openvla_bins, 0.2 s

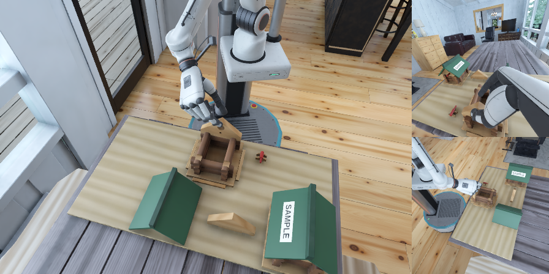R 52 -72 944, 63 64 44, -29 72 -63, 24, tips 22 35 177, 22 99 178, 9 63 100, -14 57 90, -31 57 81. Base. Camera 872, 0 -64 -77

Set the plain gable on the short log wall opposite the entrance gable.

131 146 102 130 128 128 45 128 128 128 128 128 128 128 128 129 128 128 129 128 128 129 128 128 128
